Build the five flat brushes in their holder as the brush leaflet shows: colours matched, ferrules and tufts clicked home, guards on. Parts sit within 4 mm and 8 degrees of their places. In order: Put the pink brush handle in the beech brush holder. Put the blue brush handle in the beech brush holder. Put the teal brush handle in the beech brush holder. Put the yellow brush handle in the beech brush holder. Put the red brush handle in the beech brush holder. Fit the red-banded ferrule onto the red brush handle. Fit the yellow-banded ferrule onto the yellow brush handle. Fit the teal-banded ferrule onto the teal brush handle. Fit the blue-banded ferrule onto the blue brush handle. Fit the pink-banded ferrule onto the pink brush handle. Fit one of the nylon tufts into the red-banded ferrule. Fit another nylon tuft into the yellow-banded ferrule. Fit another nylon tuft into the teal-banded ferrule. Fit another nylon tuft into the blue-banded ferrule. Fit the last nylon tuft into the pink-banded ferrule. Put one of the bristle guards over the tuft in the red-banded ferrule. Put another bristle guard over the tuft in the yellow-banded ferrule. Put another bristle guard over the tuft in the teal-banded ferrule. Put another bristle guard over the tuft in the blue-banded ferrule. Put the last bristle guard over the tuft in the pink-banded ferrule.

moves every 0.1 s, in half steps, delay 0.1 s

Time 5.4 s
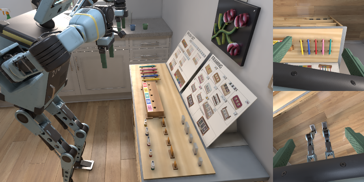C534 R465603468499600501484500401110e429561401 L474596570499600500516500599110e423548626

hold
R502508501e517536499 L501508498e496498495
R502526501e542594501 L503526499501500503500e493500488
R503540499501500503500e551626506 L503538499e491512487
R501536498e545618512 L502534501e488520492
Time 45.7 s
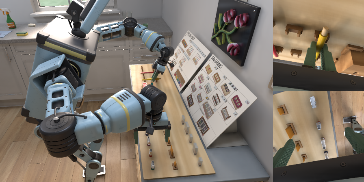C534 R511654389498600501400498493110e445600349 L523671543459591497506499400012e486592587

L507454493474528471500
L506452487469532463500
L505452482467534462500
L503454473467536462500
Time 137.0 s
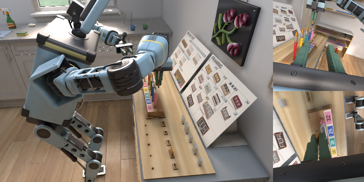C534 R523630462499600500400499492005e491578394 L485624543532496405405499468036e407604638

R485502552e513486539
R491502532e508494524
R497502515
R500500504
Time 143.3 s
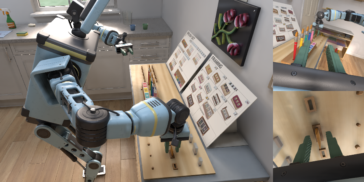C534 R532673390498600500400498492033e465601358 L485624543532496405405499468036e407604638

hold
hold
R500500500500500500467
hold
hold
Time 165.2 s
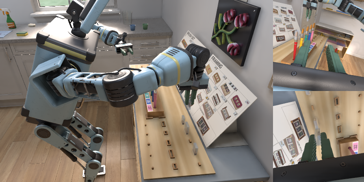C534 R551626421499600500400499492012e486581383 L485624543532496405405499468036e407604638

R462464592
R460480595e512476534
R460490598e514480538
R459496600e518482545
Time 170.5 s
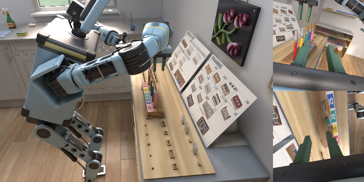C534 R530625480499600501400499492033e496574411 L485624543532496405405499468036e407604638

R554502409
R554500409
R554502409
R554500409
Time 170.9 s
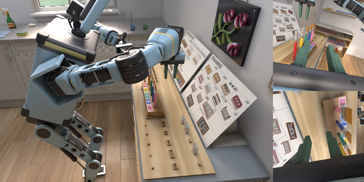C534 R542625460498600501400499492033e494577400 L485624543532496405405499468036e407604638

R552508412
R549522417
R541548433
R525578457e502532482
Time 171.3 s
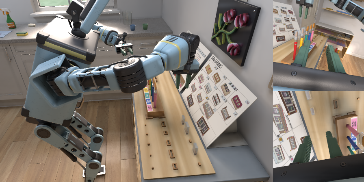C534 R552631442498600501400498492033e493582394 L485624543532496405405499468036e407604638

R515598476e504538486
R509602487e502544489
R504598493e504544491
R502586497e503536495
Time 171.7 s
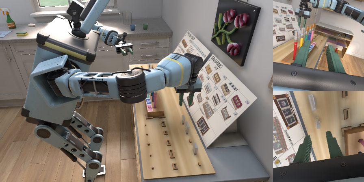C534 R555653438498600500400498492033e494591392 L485624543532496405405499468036e407604638

R500566500
R500542500
R500526500
R500510500
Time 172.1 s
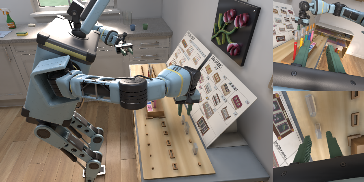C534 R554663438498600500400498492033e495595392 L485624543532496405405499468036e407604638

hold
hold
hold
R500512500
R500524500
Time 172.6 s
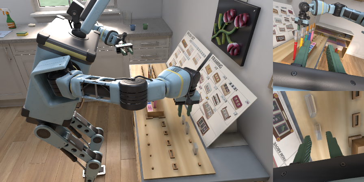C534 R554664438499600500400499492033e495596392 L485624543532496405405499468036e407604638

R500528500
R500522500
R500514500
hold
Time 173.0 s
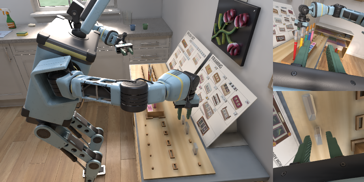C534 R554669437499600500400499492033e495599392 L485624543532496405405499468036e407604638

R499502502
R499502502500500500467
R500500500
hold
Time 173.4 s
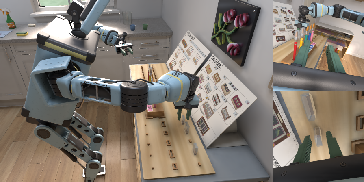C534 R554670438499600500400499492023e495599392 L485624543532496405405499468036e407604638

hold
hold
hold
R500496500
R500478500
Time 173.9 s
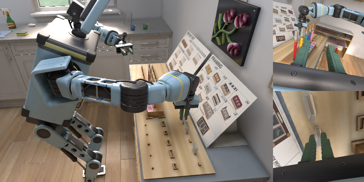C534 R554669438499600500400499492012e495599392 L485624543532496405405499468036e407604638

R500454500
R500428500
R499410502
R498400503
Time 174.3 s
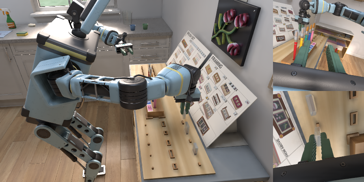C534 R554655438499600500400499492012e494593391 L485624543532496405405499468036e407604638

R497398505e492452509
R496398507e494448513
R492400512
R485404519
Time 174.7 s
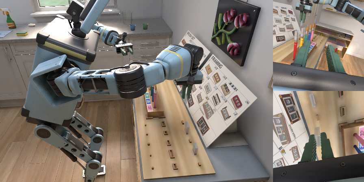C534 R553632440499600500400499492012e493582393 L485624543532496405405499468036e407604638

R479408529
R464440548
R449472567
R442490579
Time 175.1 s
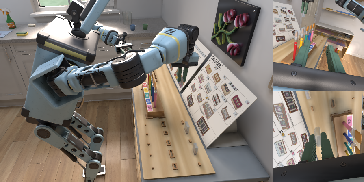C534 R546618450499600500400499492012e492575397 L485624543532496405405499468036e407604638

R440498582e501478524
R440500582e503482528
R440500582e505486532
R441502581e507486538
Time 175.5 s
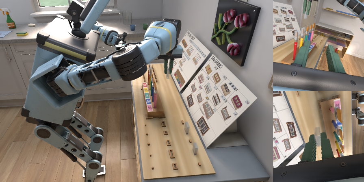C534 R533618469499600500400499492012e493571404 L485624543532496405405499468036e407604638

R442500579
R448506569
R457512556
R471514538
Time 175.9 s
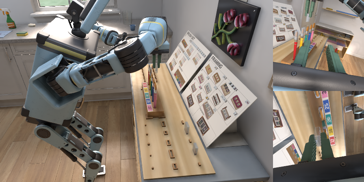C534 R521619484499600500400499493012e494569412 L485624543532496405405499468036e407604638

R482512524
R493506510
R498502503
R500500500
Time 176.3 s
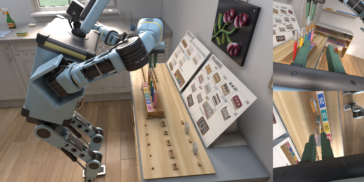C534 R519620487499600501400499492012e495569414 L485624543532496405405499468036e407604638

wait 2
R502508501498498503500
R502516501495498508500
R502520501493500510500
R503522502495500508500
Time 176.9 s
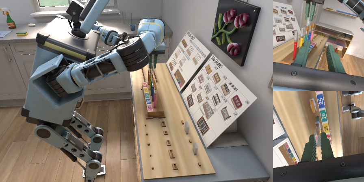C534 R519623487494600498401494492012e496571417 L485624543532496405405499468036e407604638

R503522502494500506500
R503520502494500506500
R503514502496500507500
R501510503497500505500
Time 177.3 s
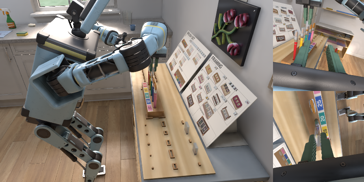C534 R520627488489599494401489492012e498574420 L485624543532496405405499468036e407604638

R500506500
R500506500496500502500
R502506501493500507500
R502506504489502510500
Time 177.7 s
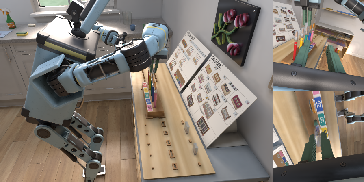C534 R520629488486599491401486492012e498575423 L485624543532496405405499468036e407604638

R502506501496502502500
R498506496507500493500
R495508492515500484500e492490457
R494508494517500478500
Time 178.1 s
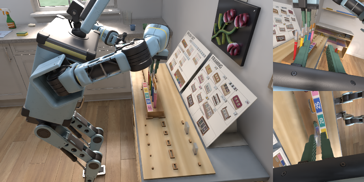C534 R520630488487599492401487493012e498574420 L485624543532496405405499468036e407604638

R495508497514500483500
R497508498509500489500
R498506499
hold
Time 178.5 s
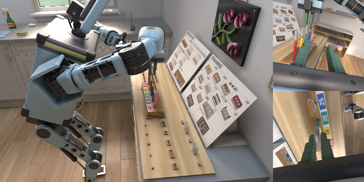C534 R519632487499600501400499493012e497574414 L485624543532496405405499468036e407604638

hold
R500500500500500500521
hold
hold
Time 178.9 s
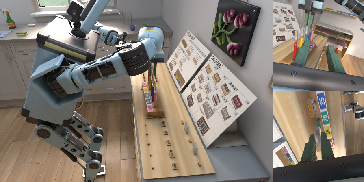C534 R519632487499600501400499493026e497574414 L485624543532496405405499468036e407604638

hold
R501488498
R502468497
R511460476
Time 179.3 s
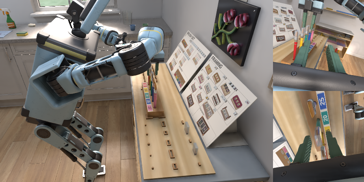C534 R519631487499600501400499493033e497574413 L485624543532496405405499468036e407604638

R525472440
R535486416
R539496406e481508433
R539500406e479508437
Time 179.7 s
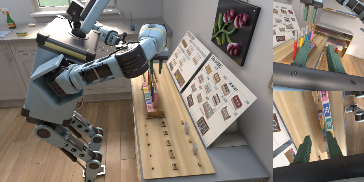C534 R525625473499600501400499493033e493573401 L485624543532496405405499468036e407604638

R539500406
R539500406
R539500406
R539502406
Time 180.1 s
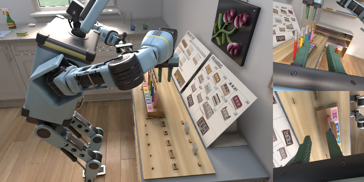C534 R534625452499600501400499493033e488577388 L485624543532496405405499468036e407604638

R539502406e478512460
R539504406e480510465
R539508406e482512469
R538514408
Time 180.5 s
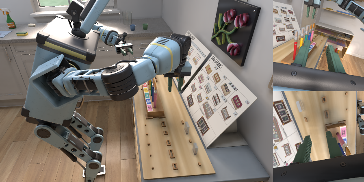C534 R542626431499600501400499493033e484580380 L485624543532496405405499468036e407604638

R538520408
R537530410
R536538414
R535548420
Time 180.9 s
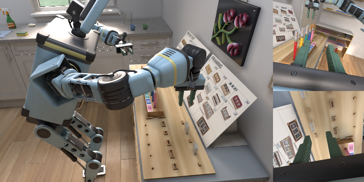C534 R550631410498600501400498493033e482585376 L485624543532496405405499468036e407604638

R531560427
R526572438
R520582451e505530496
R514584467e506528499
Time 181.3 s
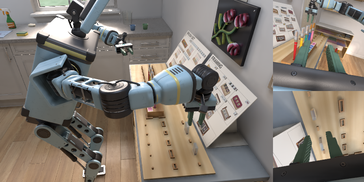C534 R556646395498600501400498493033e483592375 L485624543532496405405499468036e407604638

R507576481
R503560492
R502540497
R500522500
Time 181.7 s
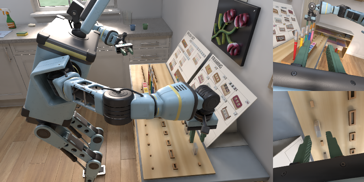C534 R557661391498600500400498493033e483597375 L485624543532496405405499468036e407604638

hold
R500500500
hold
hold
R502514501
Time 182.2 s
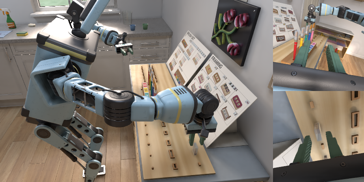C534 R557663391499600500400499493033e483598374 L485624543532496405405499468036e407604638

R503526499
R501528498
R500522500
R500512500
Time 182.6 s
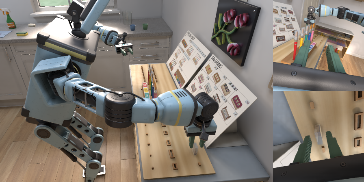C534 R557668391498600500400498493033e484600375 L485624543532496405405499468036e407604638

R500506500
hold
hold
R500500500500500500467
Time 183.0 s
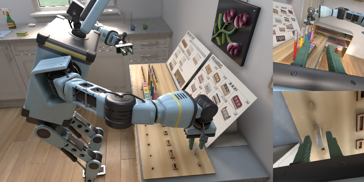C534 R557669391499600500400499493033e484601375 L485624543532496405405499468036e407604638

hold
hold
hold
R500496500
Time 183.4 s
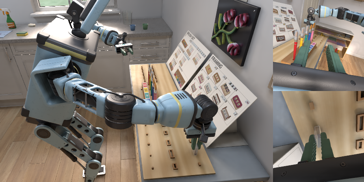C534 R557669391498600500400498493012e484601375 L485624543532496405405499468036e407604638

R500478500
R499452502
R498424506
R496404509
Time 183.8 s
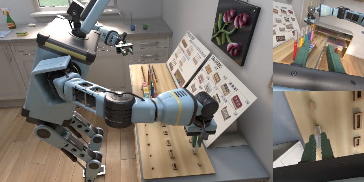C534 R557662391499600500400499493012e483597374 L485624543532496405405499468036e407604638

R491398518
R486402529e494454506
R481408540e493452507
R475414553
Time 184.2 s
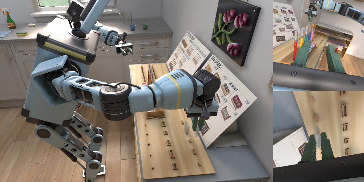C534 R555639396499600500400499493012e482587375 L485623543532496405405499468036e407604638

R468426565
R464434574
R461450582
R460462588
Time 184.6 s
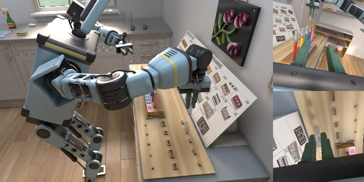C534 R548624411499600500400499493012e481580377 L485624543532496405405499468036e407604638

R457472589
R455478592e508476522
R456486593e510478525
R455494595e512480529
